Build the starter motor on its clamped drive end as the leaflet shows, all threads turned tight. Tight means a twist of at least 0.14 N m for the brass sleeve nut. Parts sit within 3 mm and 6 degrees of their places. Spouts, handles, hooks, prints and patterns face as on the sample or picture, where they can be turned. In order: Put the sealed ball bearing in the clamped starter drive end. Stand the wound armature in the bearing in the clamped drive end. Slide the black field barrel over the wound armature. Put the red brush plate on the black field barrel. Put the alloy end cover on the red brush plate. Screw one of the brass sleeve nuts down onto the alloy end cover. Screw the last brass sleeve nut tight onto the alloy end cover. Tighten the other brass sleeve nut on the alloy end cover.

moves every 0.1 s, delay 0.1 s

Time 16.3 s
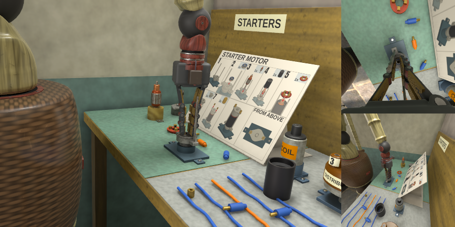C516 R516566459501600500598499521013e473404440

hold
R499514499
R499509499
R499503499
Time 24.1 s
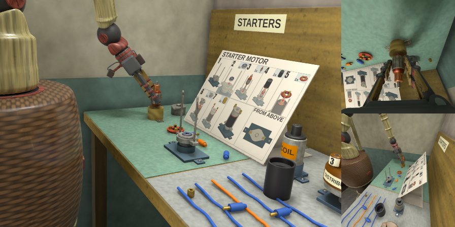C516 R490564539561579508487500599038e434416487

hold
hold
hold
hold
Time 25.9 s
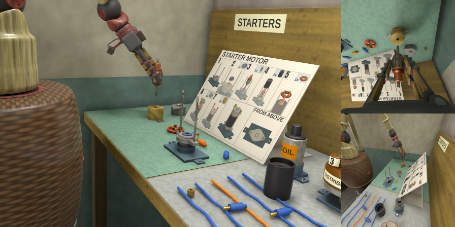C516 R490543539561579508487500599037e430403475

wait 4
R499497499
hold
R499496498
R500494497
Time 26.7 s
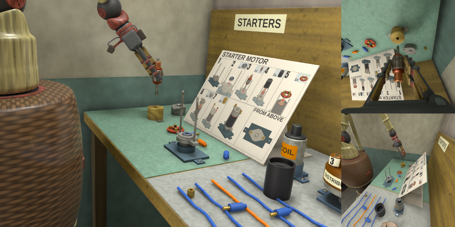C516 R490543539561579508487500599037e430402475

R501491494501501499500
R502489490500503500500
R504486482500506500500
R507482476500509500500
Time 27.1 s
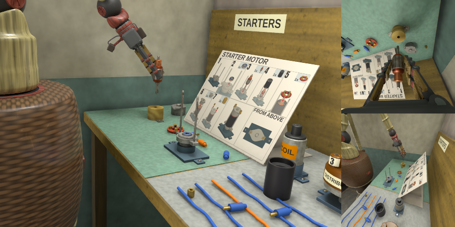C516 R491540536561579506491500600037e430400472

R510480467500512500500
R513478460500514500500
R514477453500516499500
R515477450500517499500
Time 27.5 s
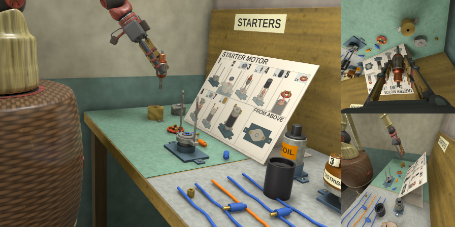C516 R496532520561579495509499600037e430395463

R516477449499518500500
R517477448499519500500
R517477448499519499500
R516478448499519499500
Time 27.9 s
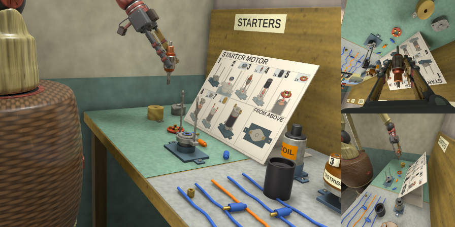C516 R502525502558579481531500595037e431390452

R515477448499519500500
R515477448500519500500
R516479449500518499500
R515481451499517499500
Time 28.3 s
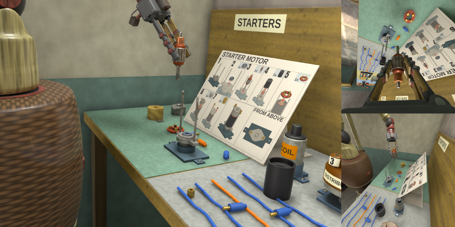C516 R510516479550580466557500582037e432386442

R513488456499516500500
R511496461499514500500
R509508469499511499500
R506519477499508499500
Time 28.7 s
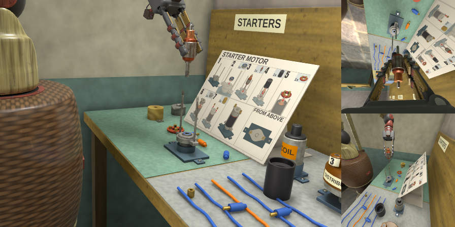C516 R514514465543580457571500571037e435386439

R503530486499505500500
R502537492500503500500
R500540496
R499539497
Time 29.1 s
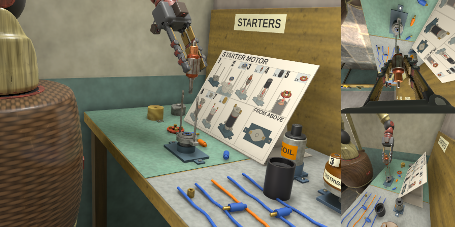C516 R516527460539579453576501565037e444392446

R498535498
R498530498
R499522499
R499515499
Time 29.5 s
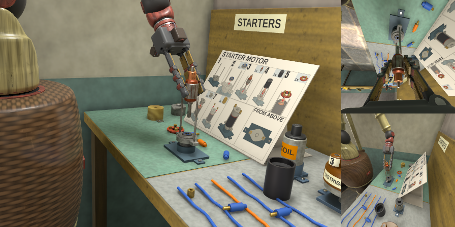C516 R516542460540579453576501565037e451399453

R500508499
R499504499
hold
hold
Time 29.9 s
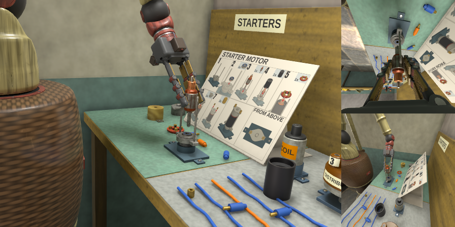C516 R516546460540579454576500565037e452400455

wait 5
R499498498
R499499499
R499501499
R499503499
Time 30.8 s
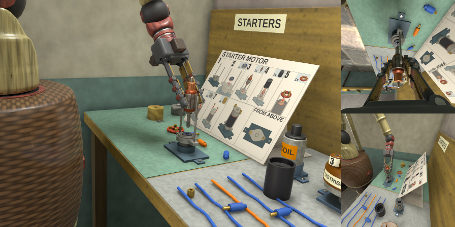C516 R516547460540579454576500565037e452401455

R499505499
R499506499
R499506499
R499507499
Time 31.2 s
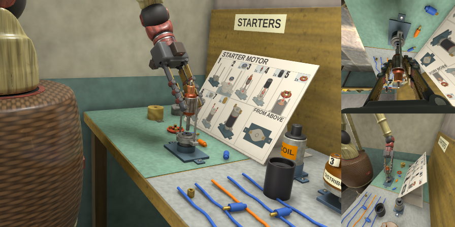C516 R516550460540579454576500565037e454403456

R499509499
R499511499
R499513499
R499516498
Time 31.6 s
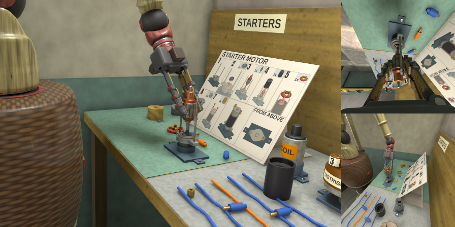C516 R516554460540579453576500565037e456406459

R500516498
R500515497
R500513497
R500511496
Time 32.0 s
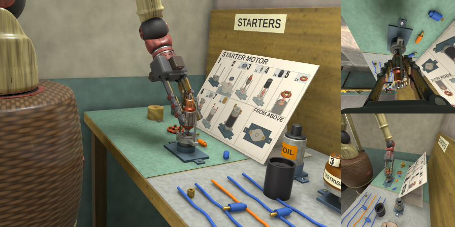C516 R516560460540579454576500565037e459410461

R501510496
R501509496
R501511496
hold
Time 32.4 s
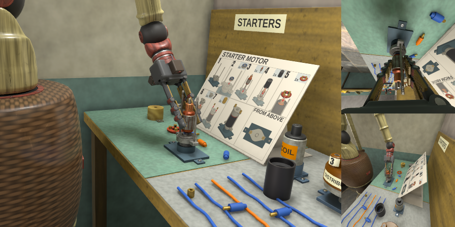C516 R516561460540579453576500566037e460411462

hold
R501509496
R500505497
R500501498
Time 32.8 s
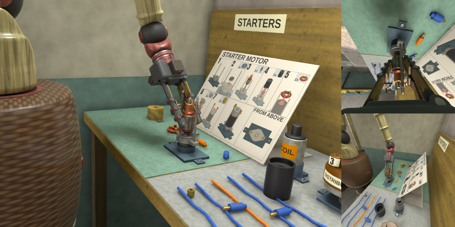C516 R516561460540579453576500565037e460411462

R499499498
R499498498
hold
hold
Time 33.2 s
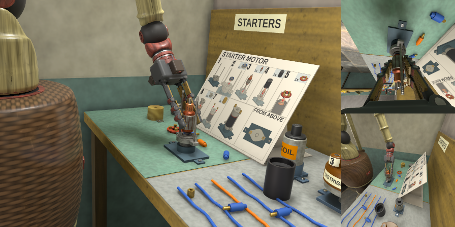C516 R516561460540579454576500565037e459410462

R499499498500500500515
hold
hold
hold
hold
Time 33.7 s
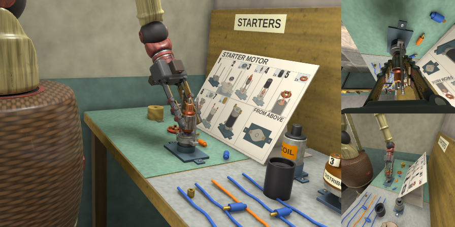C516 R516561460540579453576501566039e459410462

hold
hold
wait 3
R499498499
R499496500
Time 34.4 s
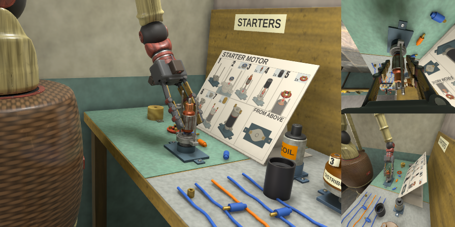C516 R516561460540579453576501565052e459410462

R497492502
R494487505
R489479510
R486471515
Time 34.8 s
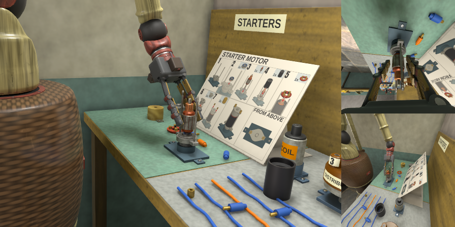C516 R513557462540579453576501566052e455407461

R483464519
R482460521500500500500
R484460518
R489462511500499500530
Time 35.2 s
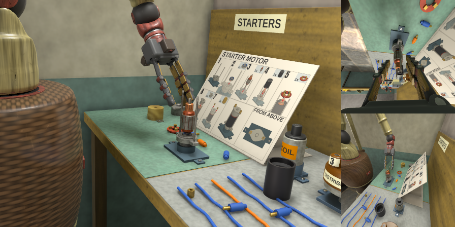C516 R506542471540579454575500566052e444398457

R500467498500498500500
R509473486500497500500
R519481473500497501500
R526487465500496500500
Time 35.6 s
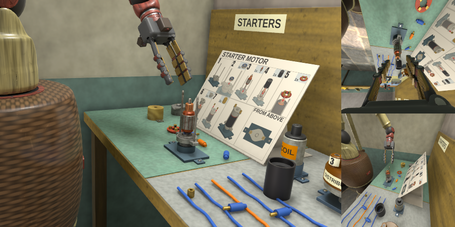C516 R509531467542579456572500569054e440392448

R531493460499495500500
R531497458499495499500
R532502457500495499500e514500485
R532506457500494499500e517502486
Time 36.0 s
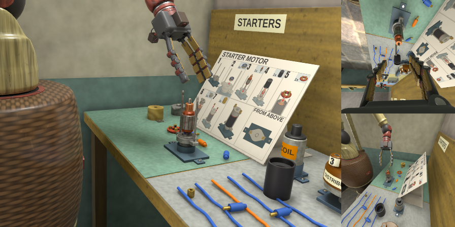C516 R522530450545579459568500574082e443391439

R532511457500494500500e521506488
R531516458500495500500e524509489
R530519459500495499500e527512489
R529522461500494499500
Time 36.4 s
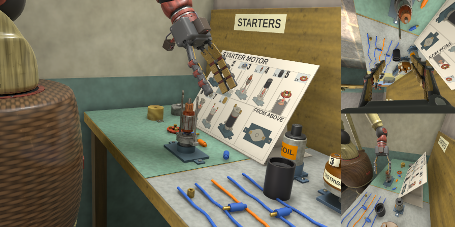C516 R536536433548579462562500578082e452393434

R527524463500494499500
R526525465500495499500
R523524470500496499500
R520522475500497499500
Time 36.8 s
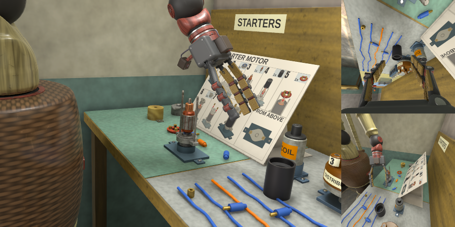C516 R546545421550579465557500582082e462400428

R515518482500497499500
R511514488
R506509494
R503505497
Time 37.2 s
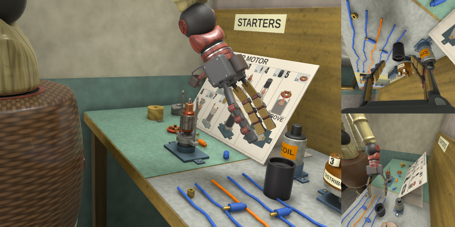C516 R552552414552579467554500584082e468406426

hold
R500500499
hold
hold
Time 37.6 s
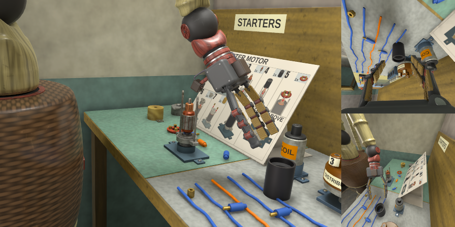C516 R553553413552579467554500584082e469407425

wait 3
R498498500
R498499501
hold
R499499500
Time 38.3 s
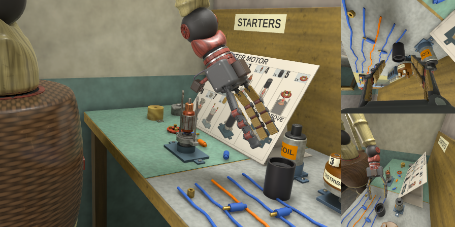C516 R553553414552579467554500584082e469407426

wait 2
R500499499
R501501499
R503506497
R507512495
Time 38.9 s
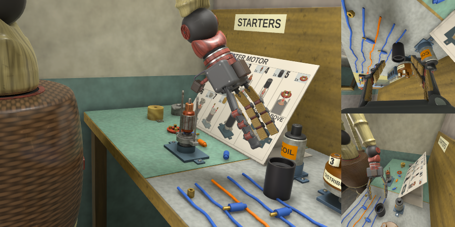C516 R553554414552579467554500584082e470408426

R510518493500499500500
R512521492
R512521492e522521499
R512519492e522519498
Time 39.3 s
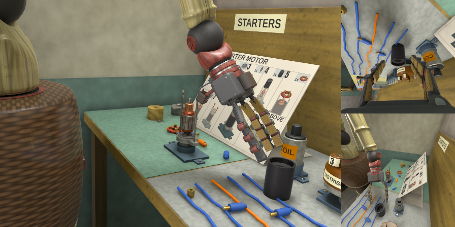C516 R558562411552579467554500584082e477415425

R511517492
R509515493
R507510495
R504506497
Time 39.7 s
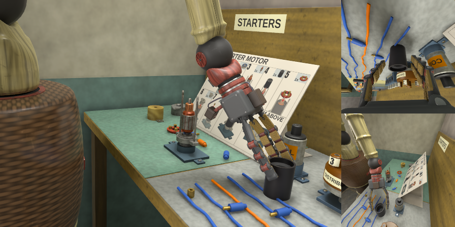C516 R563570408552579467554500584082e483421423

R501502498
hold
hold
hold
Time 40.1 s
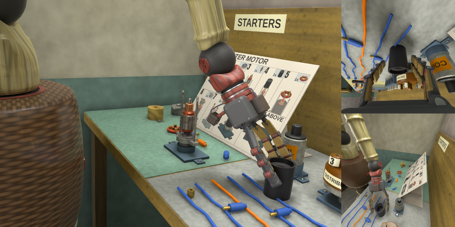C516 R564571407552579467553500584082e483422423

R499498500500500500468
hold
hold
R499499500
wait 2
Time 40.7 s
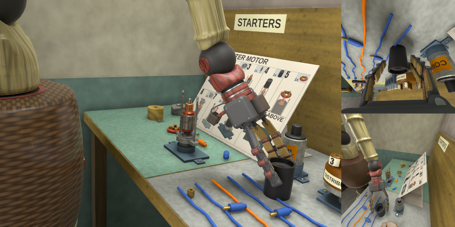C516 R564571407552579467554500584066e483422423

hold
hold
hold
hold
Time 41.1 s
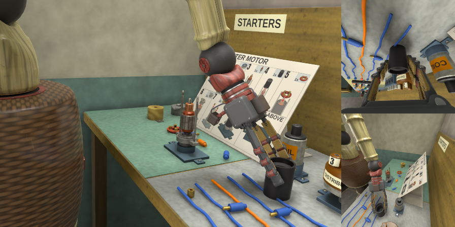C516 R564571407552579467554500584057e483422423

hold
R499498500500500500490
hold
hold
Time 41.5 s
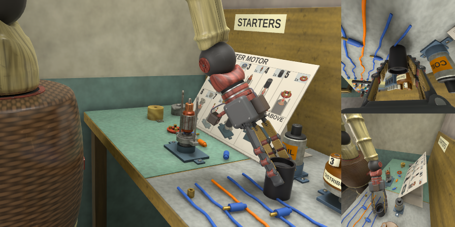C516 R564571407552579467554500584057e483422423

R499497500
R499496500
R499492500
R498488501
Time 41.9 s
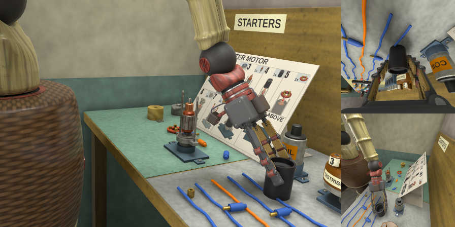C516 R564571407552579467554500584057e483421423

R497482502
R495478504
R493472507
R489468511
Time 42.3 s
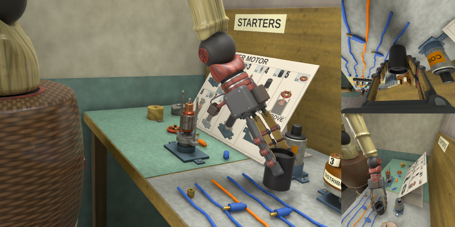C516 R563563409552579467553500585057e478415423

R485465516499501499500
R481463520
R477462524500502500500
R475461526
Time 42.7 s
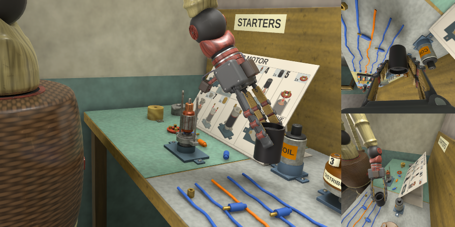C516 R554547418551579466555500584057e468404427

R473461528500502500500
R472463530
R471465532500502500500
R470467533
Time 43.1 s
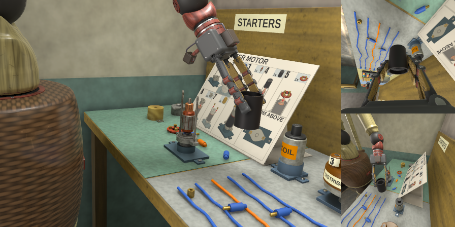C516 R544535428551579465556500583057e454394430

R469470533500502500500
R467473534
R467477535500502500500
R467481535
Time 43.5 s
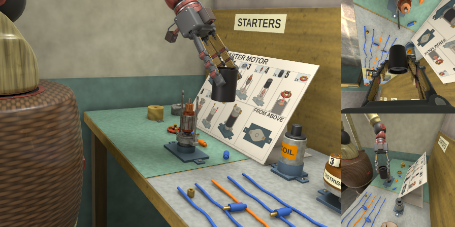C516 R531524443550579464558500581057e441388432

R469487533
R472493530500501501500
R477497525
R482502519500501500500
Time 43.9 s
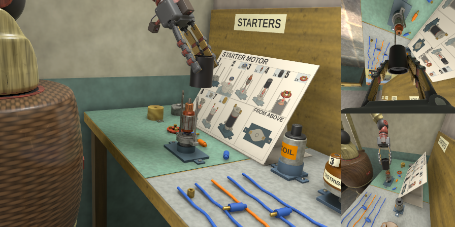C516 R519522457549579463559500580057e435387435

R487505512
R492506506
R496505503
R498503500
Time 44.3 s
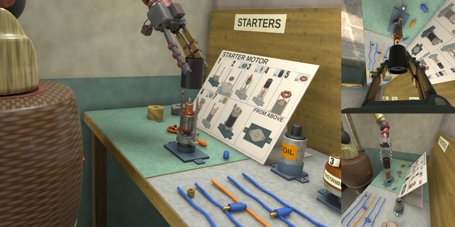C516 R516525460549579463560500580057e436388438

R498501499
R499499499
R499498499
hold
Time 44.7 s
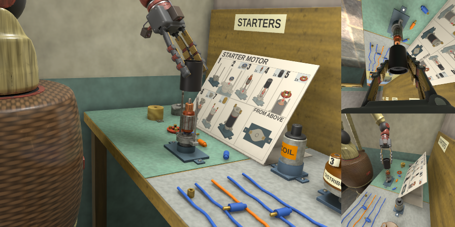C516 R516526460549579463560500580057e436389439

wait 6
R500497498
hold
hold
R499497498
hold
hold
R499498499
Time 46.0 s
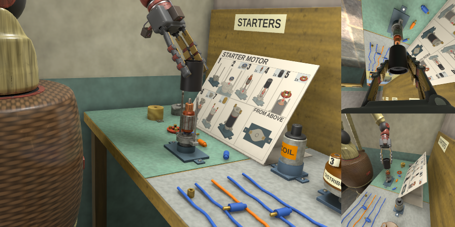C516 R516526459549579463560500580057e436389438

hold
R499500499
R499502499
R499507498
R499513499501500500500
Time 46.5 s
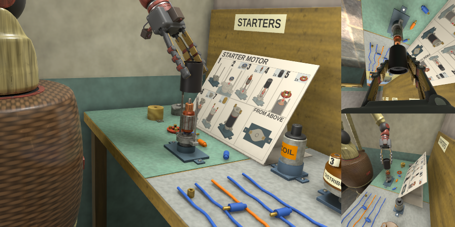C516 R516527459549579463560500580057e437390440

R499522498
R499528499
R499530499
R499529499
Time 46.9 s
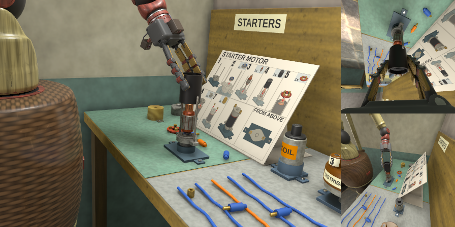C516 R516538459549579463560500580057e444395446

R498526498
R498524498
R498522499
R499521499
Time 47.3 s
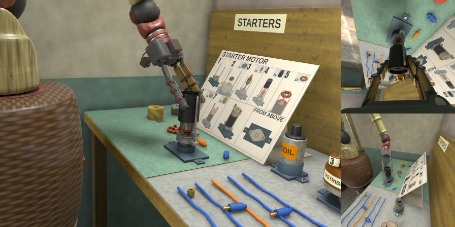C516 R516551459549579463560500580057e449402452

R499517499
R499513498
R499509498
R499506498
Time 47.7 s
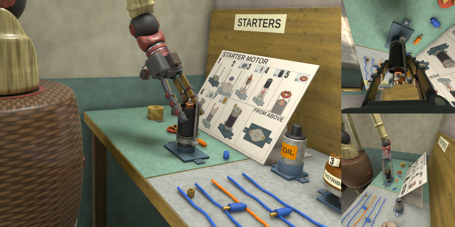C516 R516558459549579463560500580057e453407455

R499502499
R499500499
hold
R499498499
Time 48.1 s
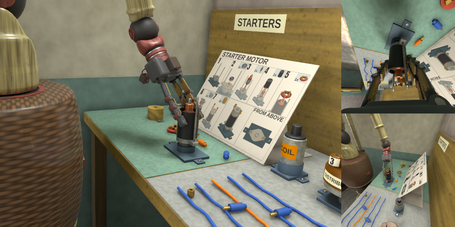C516 R516559459549579463560500580057e453408455

hold
hold
R499499498500500501515
hold
hold
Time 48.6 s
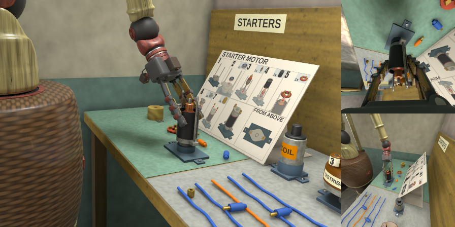C516 R516559459549579463560500580057e453408455

hold
R500499499
hold
hold
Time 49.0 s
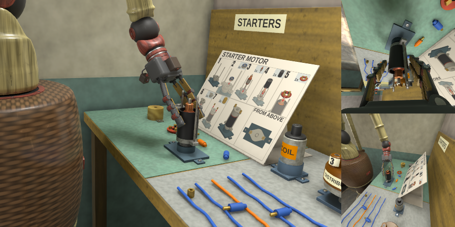C516 R516559459549579463560500580072e453408455

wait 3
R499498499
R498496500
R495492501
R492487504
